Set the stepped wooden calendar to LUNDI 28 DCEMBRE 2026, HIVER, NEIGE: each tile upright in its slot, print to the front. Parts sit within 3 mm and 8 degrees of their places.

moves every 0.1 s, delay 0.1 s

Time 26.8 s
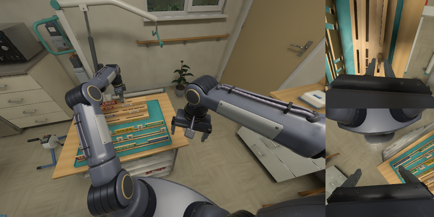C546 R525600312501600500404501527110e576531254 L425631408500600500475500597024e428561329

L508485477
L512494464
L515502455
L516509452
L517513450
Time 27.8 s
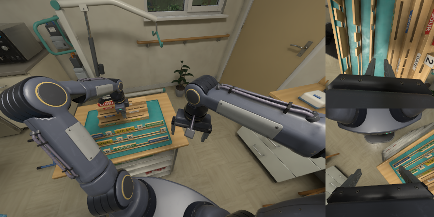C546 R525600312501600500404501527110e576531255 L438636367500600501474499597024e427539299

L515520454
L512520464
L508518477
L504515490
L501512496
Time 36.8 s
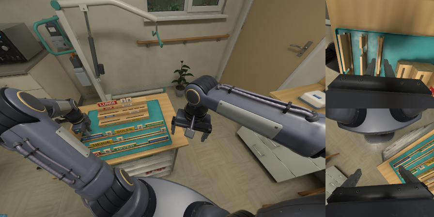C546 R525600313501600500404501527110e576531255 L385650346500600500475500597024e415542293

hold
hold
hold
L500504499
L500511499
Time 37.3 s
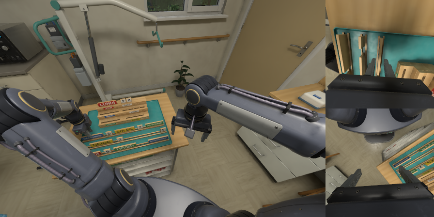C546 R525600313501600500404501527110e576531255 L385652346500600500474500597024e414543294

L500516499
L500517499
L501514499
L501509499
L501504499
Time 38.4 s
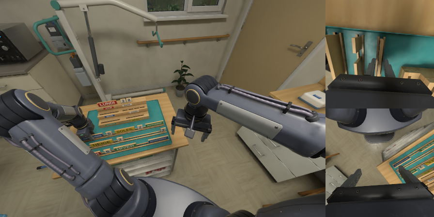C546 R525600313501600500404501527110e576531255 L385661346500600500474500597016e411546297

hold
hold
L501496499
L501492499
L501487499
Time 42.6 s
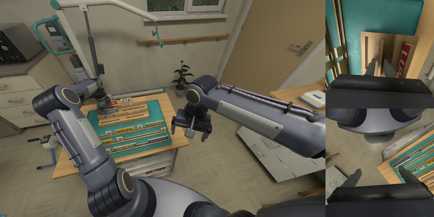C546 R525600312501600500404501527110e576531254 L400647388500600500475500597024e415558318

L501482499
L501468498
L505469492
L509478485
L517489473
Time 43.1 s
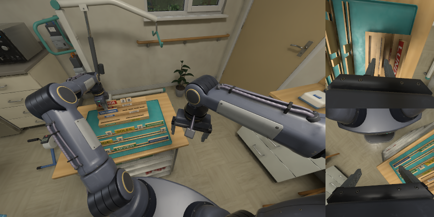C546 R525600312501600500404501527110e576531254 L402636387500600500475500597024e417553314

L524496463
L528503456
L528508455
L529512454500500500500
L529514454
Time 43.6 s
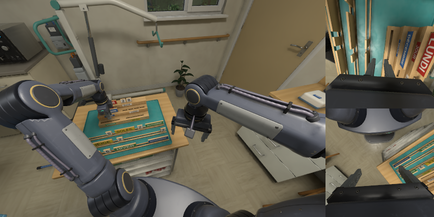C546 R525600313501600500404501527110e576531255 L417638363500600500475500597024e422539296

L528515454
L528516455
L523517463
L517516473
L510514485
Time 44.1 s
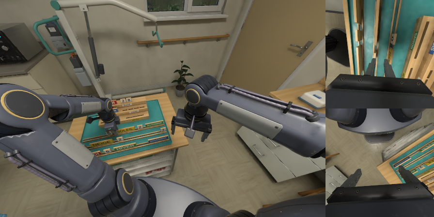C546 R525600313501600500404501527110e576531255 L429646344500600500474500597024e425535286

L504512494
L501510498
L500506499
hold
L500500499
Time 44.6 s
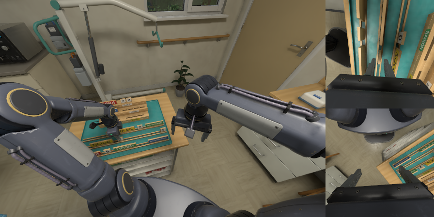C546 R525600313501600500404501527110e576531255 L431652342500600500475500597024e425536288

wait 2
L500504498
L500510498
L500515499
L500516499
L500514499
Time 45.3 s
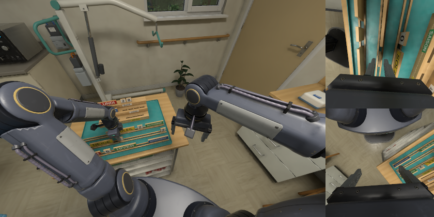C546 R525600313501600500404501527110e576531255 L430657342500600500475500597024e423538293

L500509499
hold
L501500499
L501499499500500500476
hold
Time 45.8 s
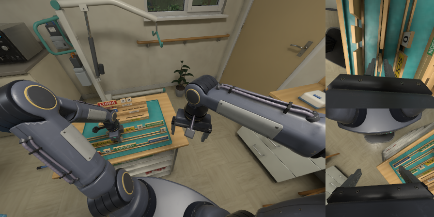C546 R525600313501600500404501527110e576531255 L430661341500600500475500597024e423539295

hold
hold
hold
hold
L500498499
L500489499
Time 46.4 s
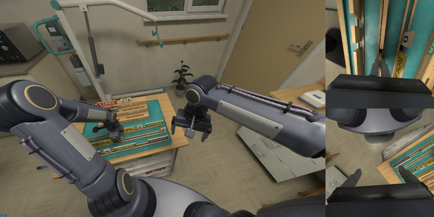C546 R525600313501600500404501527110e576531255 L430660341500600500475500597007e423539295

L500479501
L500473506
L500473515
L500476529
L499478541
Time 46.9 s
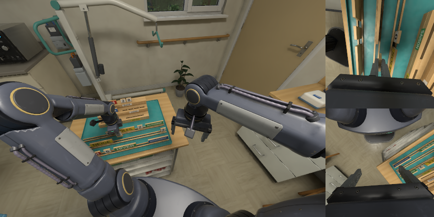C546 R525600313501600500404501527110e576531255 L430648349500600500474500597007e424537291

L499483547
L498486550
L498489552
L498492550
L498494550
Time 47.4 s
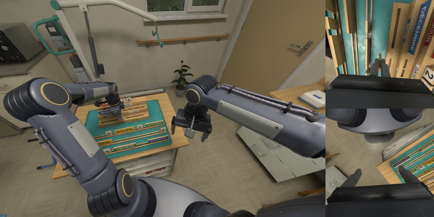C546 R525600313501600500404501527110e576531254 L429641376500600499475501597007e424545308

L498495549e499525535
L498496540
L498497529
L500498516
L500500506
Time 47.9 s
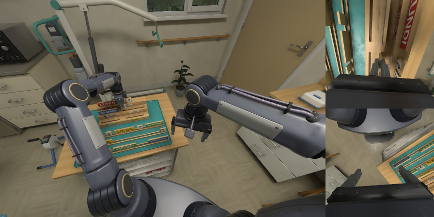C546 R525600312501600500404501527110e576531254 L428640395500600499475501597007e424555321

L500502500
L500503499
L501502499
hold
hold
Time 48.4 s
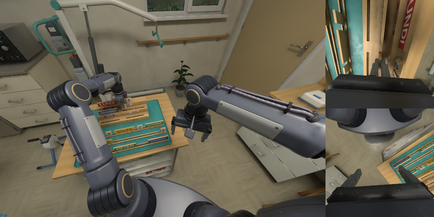C546 R525600312501600500404501527110e576531254 L428641396500600500475500597007e424556322

hold
L500501499
L500504499
L500507499
L500509499
L500510499
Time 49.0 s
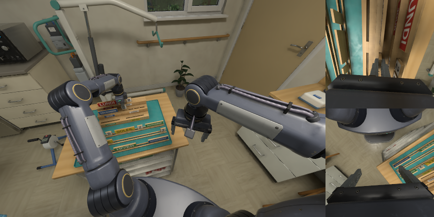C546 R525600312501600500404501527110e576531254 L428645396500600500475500597007e424557323

L500509499
L500505499
hold
hold
L501499499500500500517
hold
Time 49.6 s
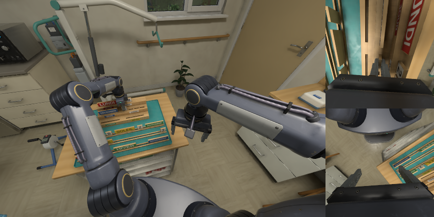C546 R525600312501600500404501527110e576531254 L428647396500600500475500597007e424558323

hold
hold
hold
hold
L500494499
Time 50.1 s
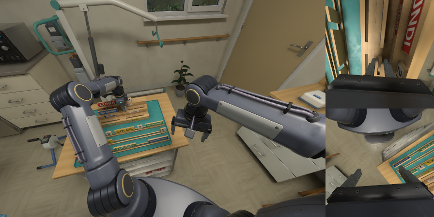C546 R525600312501600500404501527110e576531254 L428647396500600500475500597024e424558323

L500487499
L501481499
L501479498
L498483493
L494489484
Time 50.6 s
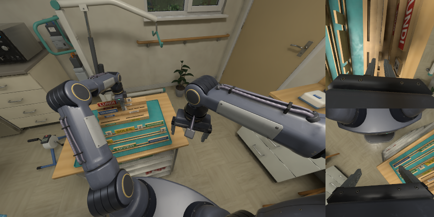C546 R525600312501600500404501527110e576531254 L427639395500600500475500597024e424554320

L489495472
L484501460
L480506452
L479509449
L479511448
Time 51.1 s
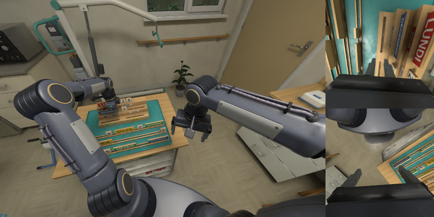C546 R525600312501600500404501527110e576531255 L418641373500600500474500597024e420544304

L480512450
L482513456
L485514464
L491513477
L496511489
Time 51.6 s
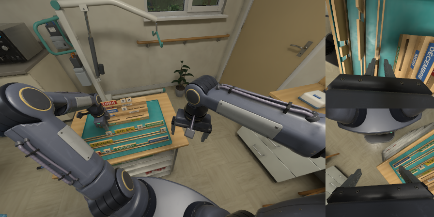C546 R525600313501600500404501527110e576531255 L410648353500600500475500597024e420540293

L499509496
L501507499
L501504499
hold
hold
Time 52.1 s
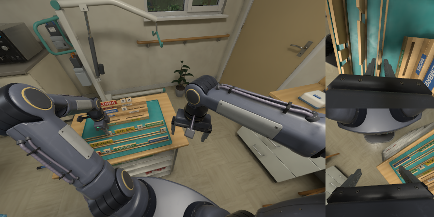C546 R525600313501600500404501527110e576531255 L409652352500600500475500597024e419541295

hold
L501504499501500501500
L501510499
L500515500501500500500
L500517500
L501514499
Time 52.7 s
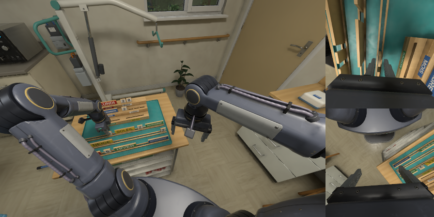C546 R525600313501600500404501527110e576531255 L409657352500600501474499597024e418543298

L501508498
L500503499
L500500499
hold
L501499499500500500476
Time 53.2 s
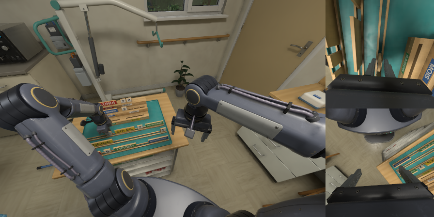C546 R525600313501600500404501527110e576531255 L409661352500600501474499597024e417544299

hold
hold
L500499499
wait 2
L501497499
L501485499
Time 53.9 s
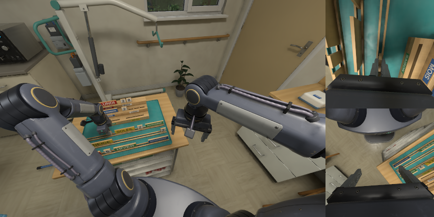C546 R525600313501600500404501527110e576531255 L409661352500600501475499597007e417544299

L501472500
L505464505
L510462512
L517464524
L523468535
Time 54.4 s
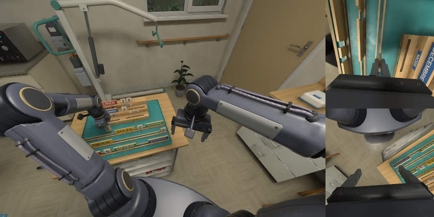C546 R525600313501600500404501527110e576531255 L412645356500600501474499597007e421539294

L527475540
L529478544
L529482544
L529486543
L528491542
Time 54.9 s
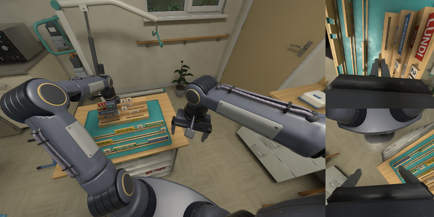C546 R525600313501600500404501527110e576531255 L427632380500600500475500597007e424545308

L526495541
L522501534
L517507525
L509513512e501513514
L503516504
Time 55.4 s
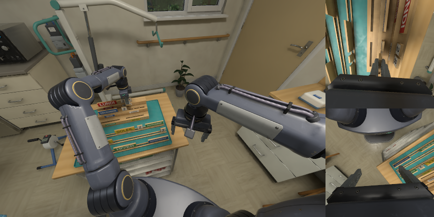C546 R525600312501600500404501527110e576531254 L438632397500600500474500597007e429553321

L500513500
L500507499
hold
hold
L501499499
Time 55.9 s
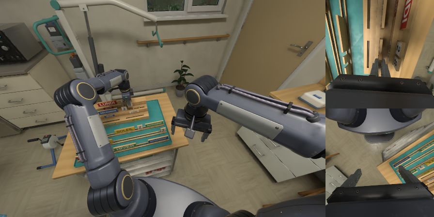C546 R525600312501600500404501527110e576531254 L439638399500600501475499597007e428556324

hold
L500500499
L499506498
L498512498499500500500
L499515499
L500514499
L500512498
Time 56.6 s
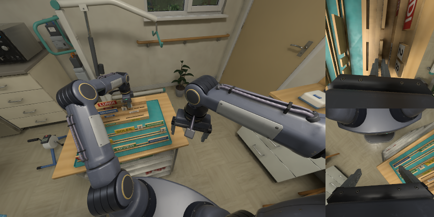C546 R525600312501600500404501527110e576531254 L438645398500600500475500597007e427558326

L500508499
L501504499
L501501499
hold
hold
L501499499500500500517
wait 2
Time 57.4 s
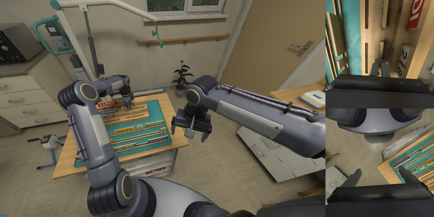C546 R525600312501600500404501527110e576531254 L438647398500600500475500597007e427559326

hold
L500499499
hold
L500492499
L500480499
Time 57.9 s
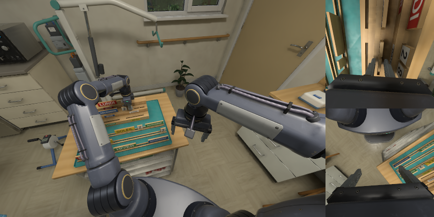C546 R525600312501600500404501527110e576531254 L438647398500600500475500597024e427558326

L502474498
L503477496
L508486488
L514495476
L521503465
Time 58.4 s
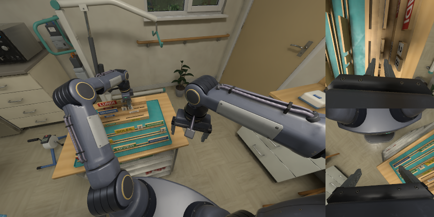C546 R525600312501600500404501527110e576531254 L440638395500600500474500597024e428552320

L526508457
L528511455
L528514454
L525515460
L520516468
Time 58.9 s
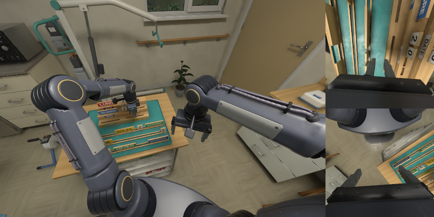C546 R525600312501600500404501527110e576531255 L454644372500600500474500597024e430543310

L513515479
L506514489
L502511496
L500507499
L500504499
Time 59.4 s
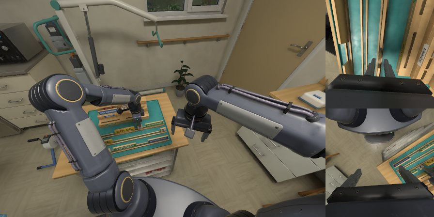C546 R525600312501600500404501527110e576531255 L459651365500600500475500597024e431543311

hold
hold
hold
L500504500
L500510500
L500515500
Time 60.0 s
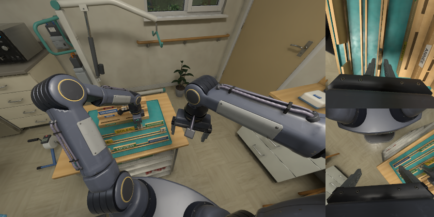C546 R525600312501600500404501527110e576531255 L459654365500600500474500597024e431545313

L500516499
L500514499
L501508499
L501504499
hold
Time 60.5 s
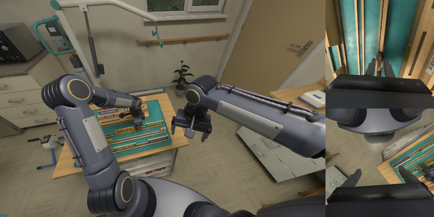C546 R525600312501600500404501527110e576531254 L459661365500600500474500597024e431547316

hold
L500499500501500500476
hold
L500499499500500500500
hold
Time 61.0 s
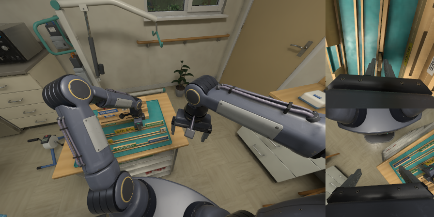C546 R525600312501600500404501527110e576531254 L459661365500600500475500597021e431547316

hold
hold
L500498499
L500492499
L500484499
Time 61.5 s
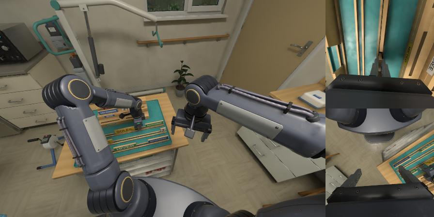C546 R525600312501600500404501527110e576531254 L459660365500600500474500597007e431547315

L500480501
L499478506
L496478518
L491478530
L489479539
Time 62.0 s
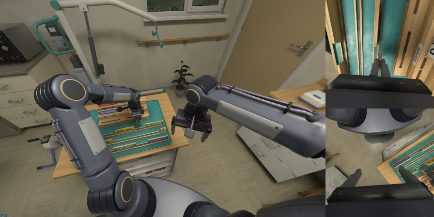C546 R525600312501600500404501527110e576531255 L457648373500600500475500597007e430545313

L487480546
L487481547
L487482546
L489485538
L492488528
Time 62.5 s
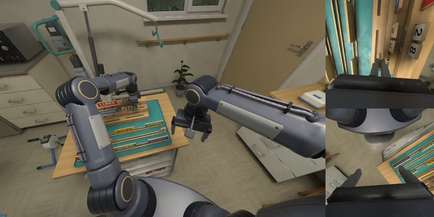C546 R525600312501600500404501527110e576531254 L450639397500600499475501597007e432555325

L496492516
L499497505
L500501500
L501504499
hold
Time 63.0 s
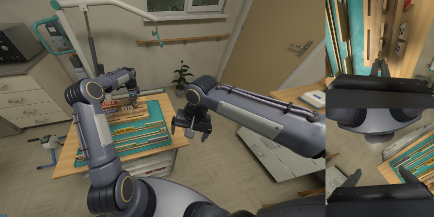C546 R525600312501600500404501527110e576531254 L449638401500600500475500597007e433557327

hold
L500499499
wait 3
L499506498
L499512498
L499515499
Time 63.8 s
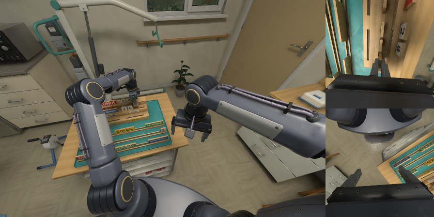C546 R525600312501600500404501527110e576531254 L448640401500600500475500597007e433558328

L500514499
L500512499
L500509499
L500505499
hold
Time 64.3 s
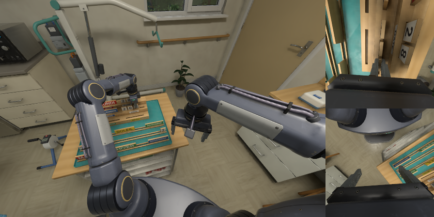C546 R525600312501600500404501527110e576531254 L448647401500600500475500597007e432560330

hold
L500499499500500500517
hold
hold
hold
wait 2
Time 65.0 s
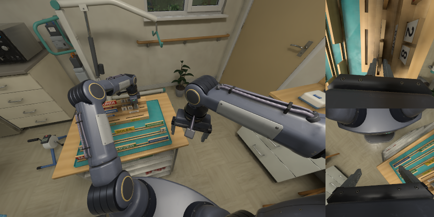C546 R525600312501600500404501527110e576531254 L448647401500600500475500597024e432560330

L501495499
L501487499
L501480499
L500479499
L498483493e495494493
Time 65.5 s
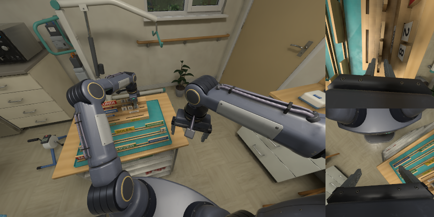C546 R525600312501600500404501527110e576531254 L448642401500600500475500597024e433558328

L495487483
L489492471
L484497459
L481500450
L480503447
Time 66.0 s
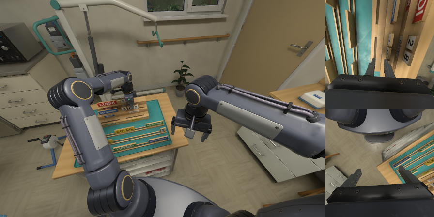C546 R525600312501600500404501527110e576531254 L443637387500600500475500597024e426547313

L480505447
L480506448
L480507447
L479508446
L479509446
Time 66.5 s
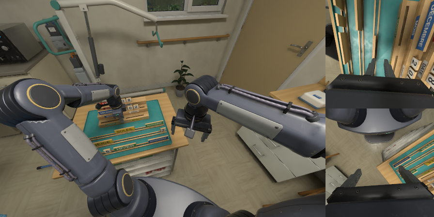C546 R525600312501600500404501527110e576531255 L432641359500600500474500597024e424537292

L480509447
L481509449
L480510447
L482509454
L486508464
